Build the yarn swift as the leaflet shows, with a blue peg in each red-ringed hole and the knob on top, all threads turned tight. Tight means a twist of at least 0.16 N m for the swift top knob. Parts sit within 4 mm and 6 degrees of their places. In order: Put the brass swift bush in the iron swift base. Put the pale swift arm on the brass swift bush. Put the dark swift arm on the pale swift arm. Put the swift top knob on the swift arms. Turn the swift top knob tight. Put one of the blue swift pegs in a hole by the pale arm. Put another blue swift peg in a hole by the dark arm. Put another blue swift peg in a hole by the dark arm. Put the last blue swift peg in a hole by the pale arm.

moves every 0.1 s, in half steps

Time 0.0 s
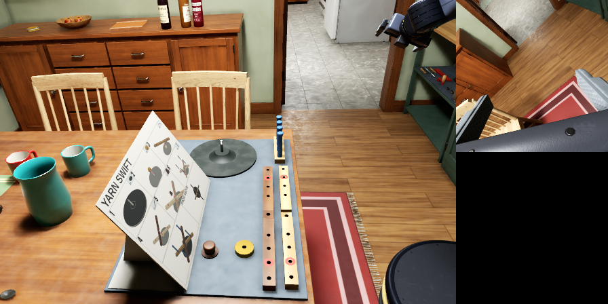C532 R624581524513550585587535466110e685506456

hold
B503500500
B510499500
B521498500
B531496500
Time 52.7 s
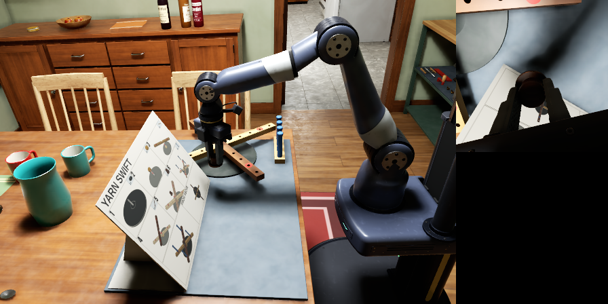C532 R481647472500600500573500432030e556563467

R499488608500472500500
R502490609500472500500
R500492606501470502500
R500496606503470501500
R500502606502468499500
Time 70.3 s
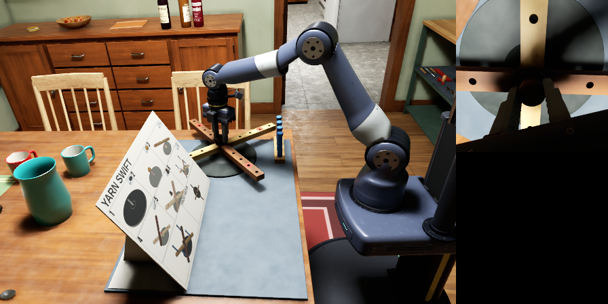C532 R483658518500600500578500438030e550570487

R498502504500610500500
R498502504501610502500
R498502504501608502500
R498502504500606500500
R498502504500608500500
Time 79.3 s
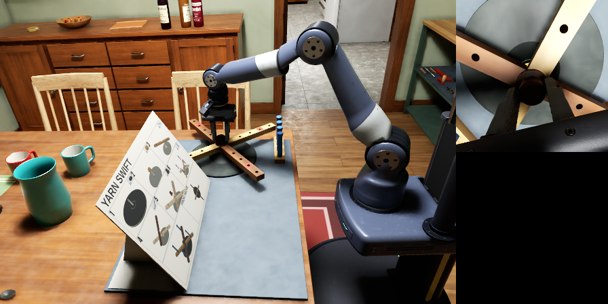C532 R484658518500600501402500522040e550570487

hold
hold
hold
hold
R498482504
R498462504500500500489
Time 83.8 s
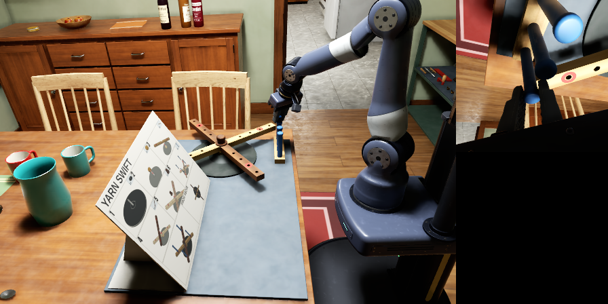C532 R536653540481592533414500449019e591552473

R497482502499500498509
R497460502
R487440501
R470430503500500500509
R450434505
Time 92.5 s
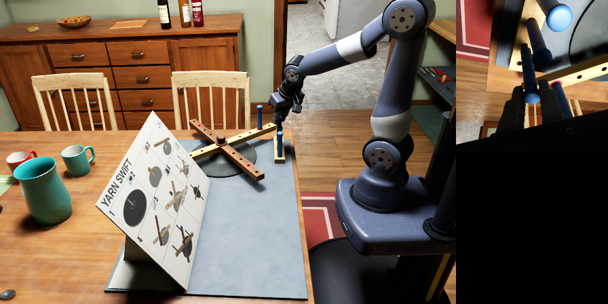C532 R535648530481592534412499452020e597551467

R491474500499500498509
R482472501
R466466501500500500500
R439462502500498500500
R416460506500494500500
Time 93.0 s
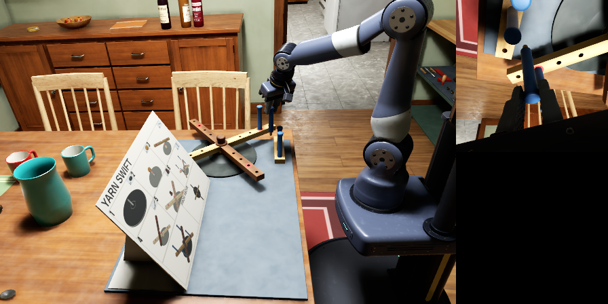C532 R528639530481592534413500451020e596551467

R402464514500494500500
R396470520500494500500
R398476528500492500500
R399478532500492500500
R401480535501492502500
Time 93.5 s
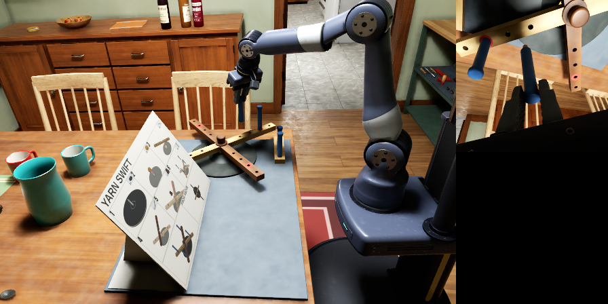C532 R498629537480592532416501445020e578555477

R398484539501492502500
R401488544500494500500
R400490547500494500500
R399494548499492503500
R405502547499492503500
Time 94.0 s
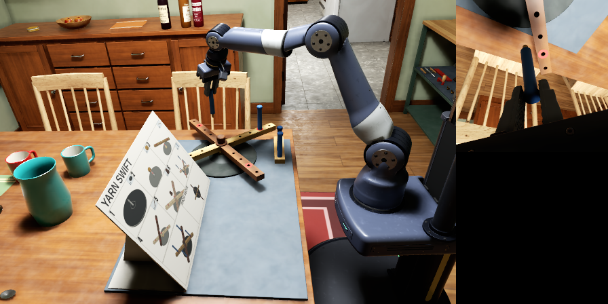C532 R472626548477593530420500439020e556567489

R420510541501492502500
R439516530501494502500
R458516519501496502500
R473518513
R486518508
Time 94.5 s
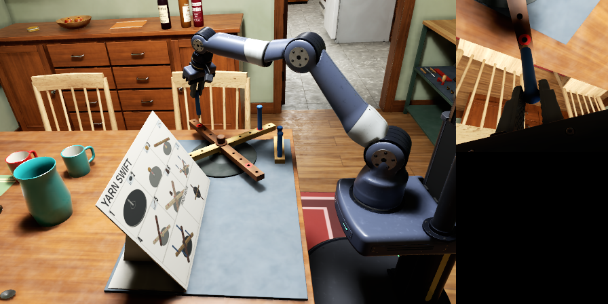C532 R461630554475592529423500436020e544579496

R490522506500498500500
R491528505
R494532506
R496522505
hold
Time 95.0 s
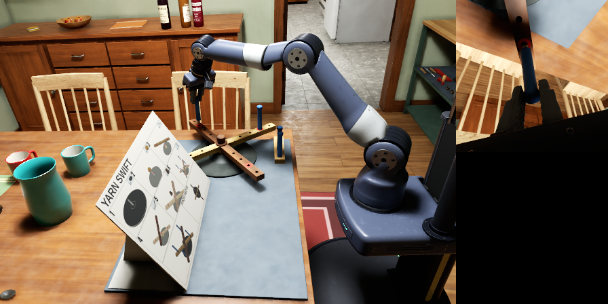C532 R460636554475592529423500436020e543580497

hold
hold
R494508506
R494514506502500499500
R494514506
R496512505
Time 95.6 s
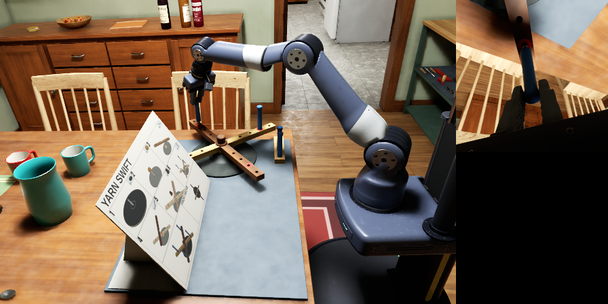C532 R460638555475592530423501436020e543581497

R496512505
R495510503
hold
R497504502
hold
hold
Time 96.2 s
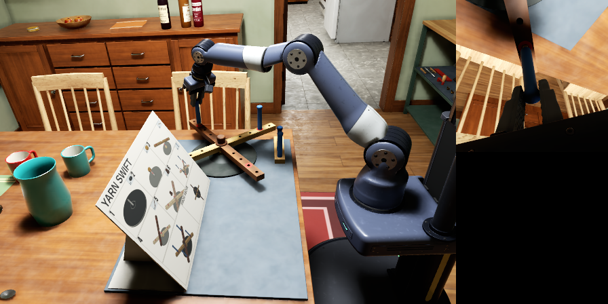C532 R460639555475592530423501436020e543581497

hold
hold
R494504506
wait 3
R496508505
R496514505
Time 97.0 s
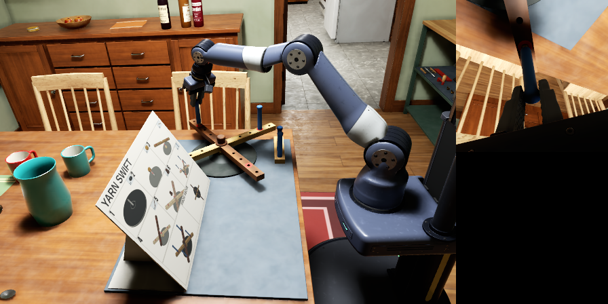C532 R460639555475592530423501436020e543581497

R497518502
R497518502
R495512503
R496508505
hold
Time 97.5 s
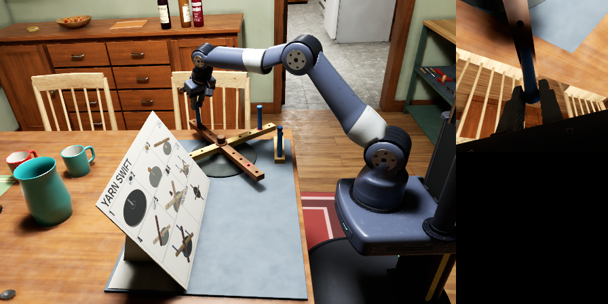C532 R460643555475592530423501436020e542581497

hold
hold
R495502503499500498515
hold
R495504503
hold
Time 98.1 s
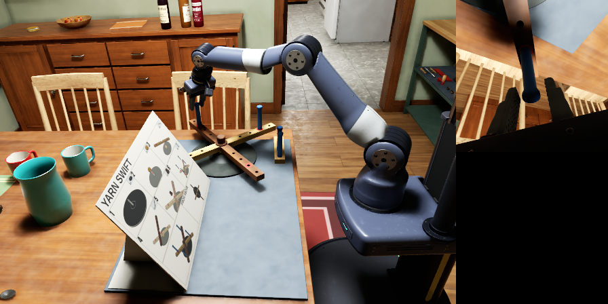C532 R460643555476592530423501436035e542582497

hold
hold
hold
R502480496
R512456489
R536448475500502500500
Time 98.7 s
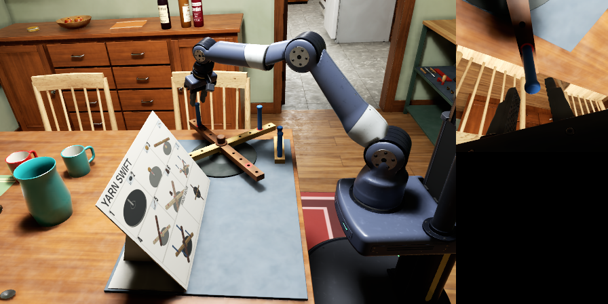C532 R462636553476592530423501436035e544579496

R560456464
R579472457498504501500
R589494459497504499500
R595508458499504498500
R595514458499504498500
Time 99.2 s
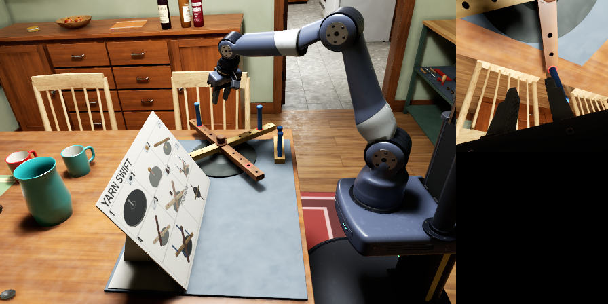C532 R486632540476592531421500438035e564561484

R600518457499504498500
R596522459499504498500
R595524458498504497500
R597524457
R595522458499504498500
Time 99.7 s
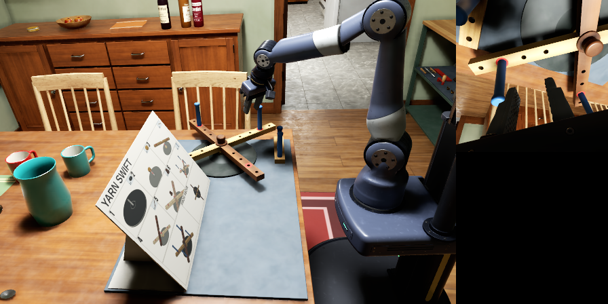C532 R511636529477592531419500441035e586552472

R595524458
R592524460497504499500
R581522464497504499500
R559518471499504498500
R538514481499504498500
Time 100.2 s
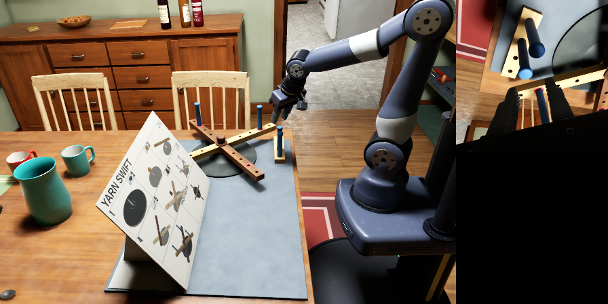C532 R535642517478592531417500444035e606551461

R518510492
hold
hold
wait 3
R497502499
hold
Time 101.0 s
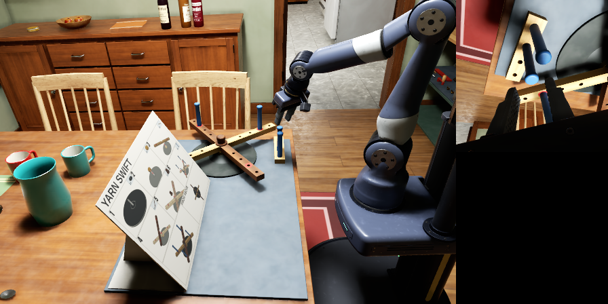C532 R537642516479593531417500444035e608551459

hold
hold
R495520507
R491536512
R488542516
R489540513
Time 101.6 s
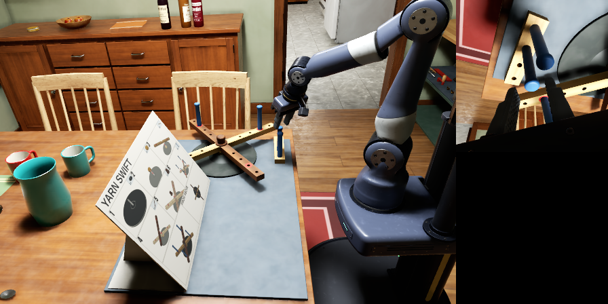C532 R536648518479593531417500444035e603551462

R491536512
R492528509
R494518506
hold
hold
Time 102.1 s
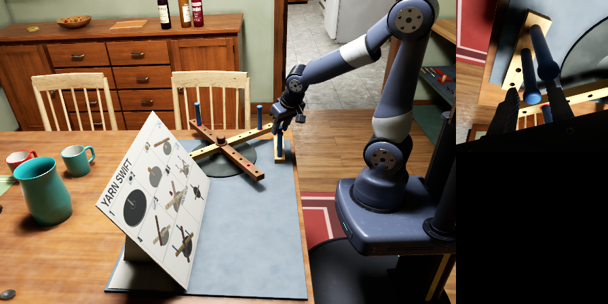C532 R535653520479593531417500444035e599551465

R497502502499500498465
hold
R497504502500500500500
hold
hold
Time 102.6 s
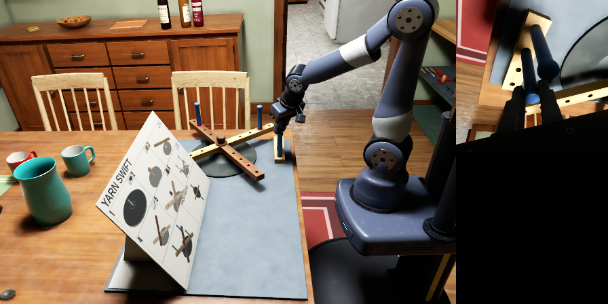C532 R535653520479593531417500444019e599551465

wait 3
R497482502500500500509
R494458501500498500500
R472442495500488500500
R447440484499476498509
R434448464499470498500
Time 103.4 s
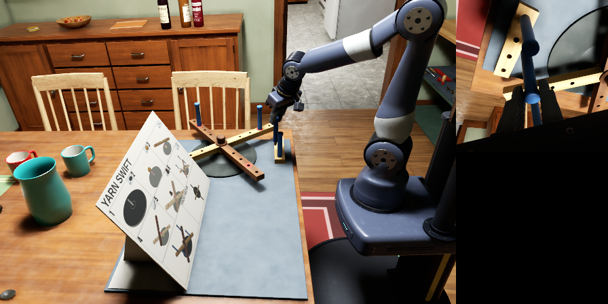C532 R531643519477593530421500439020e602551463

R431458443500468500500
R436466428500468500500
R443472420498472501500
R448476412498474501500
R455480413498476501500
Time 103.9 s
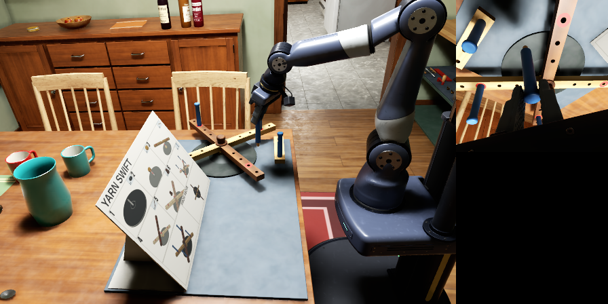C532 R514632500470593523441501419020e601551463

R462488425498482501500
R469496442498488501500
R479504463
R486512480
R491518492
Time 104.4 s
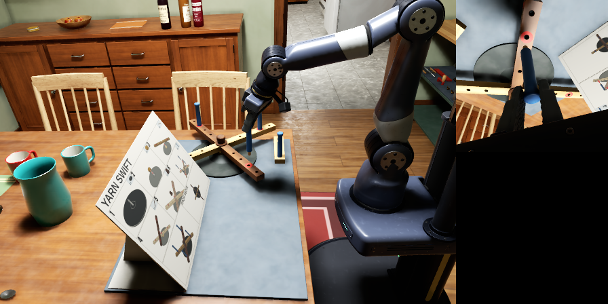C532 R506630483467593518451500413020e599551463

R494522497
R496526500
R497528502
R497520502
hold
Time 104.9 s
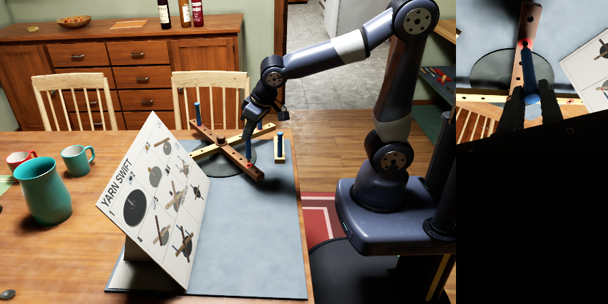C532 R506636483467593518451500413020e596551464

hold
hold
R497510502499500498500
R494516501
R494516501
R497512502
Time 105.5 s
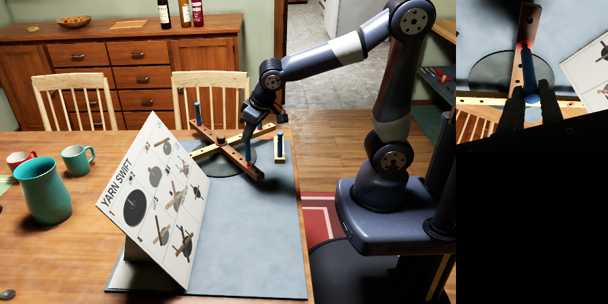C532 R505638483468593518451500413020e595551464

R498510504
R497508502
R497506502
hold
hold
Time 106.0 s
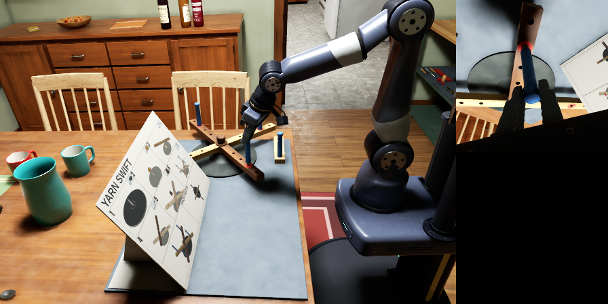C532 R505640483467593518451500413020e594551464

hold
R498508501
R498516501
R497518502
R497516502
R497512502
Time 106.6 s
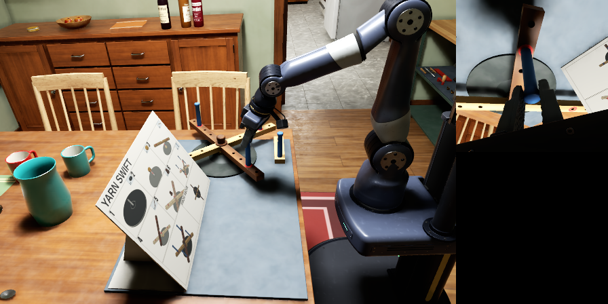C532 R505643483468593518451500413020e593551464

hold
R498504501
hold
hold
hold
R497502502500500500515
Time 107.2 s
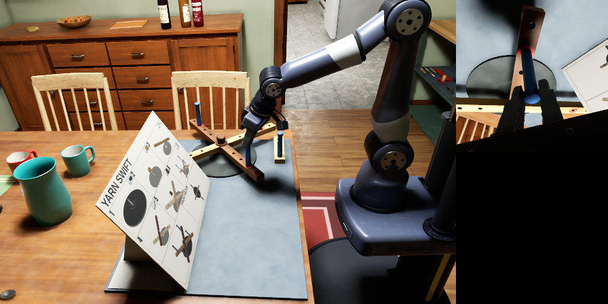C532 R505643483468593518451500413020e593551464

hold
hold
hold
hold
hold
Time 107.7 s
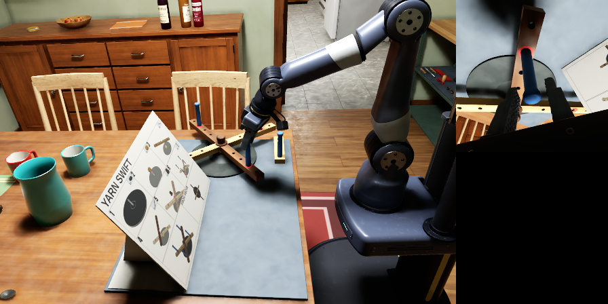C532 R505643483467593518451500413035e593551464

hold
hold
R503484498
R509468495
R510468497
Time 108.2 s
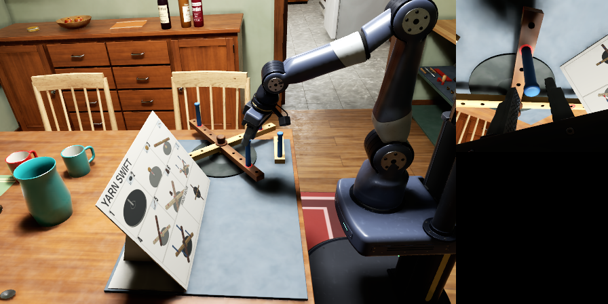C532 R506639482467593518451500413035e596551464

R506478499
R505486502
R510490506
R521494516500502500500
R532498528
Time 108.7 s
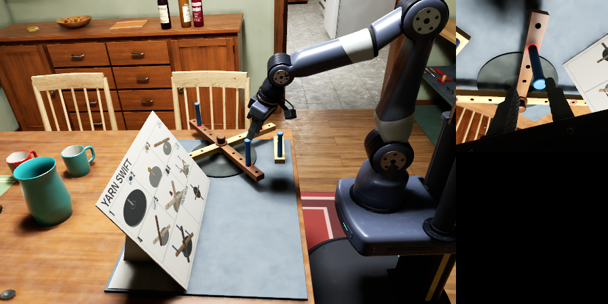C532 R510635483467593518451500413035e601551463

R548506544500502500500
R560516558500504500500
R564522565500504500500
R564524565502504499500
R560526562502504499500
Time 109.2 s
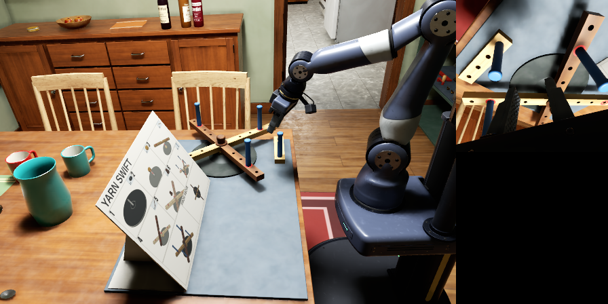C532 R529639499467593519448500415035e612551459

R551524554500504500500
R538518543500504500500
R523512528
R511508515502502499500
hold
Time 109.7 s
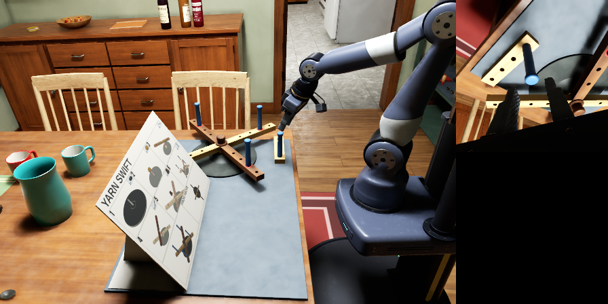C532 R537642507467592521446500416035e614552455

hold
hold
R491520505
R486536508
R484542512
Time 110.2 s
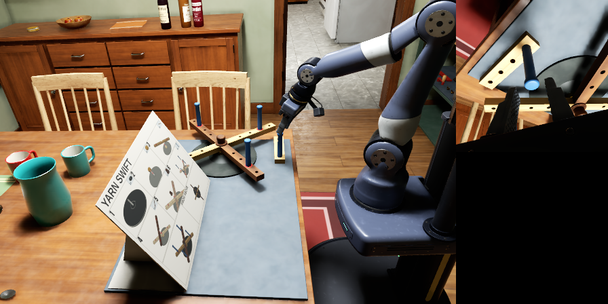C532 R536646508468592521446500416035e611551457

R485540511
R486534508
R488528507
R491518505
hold
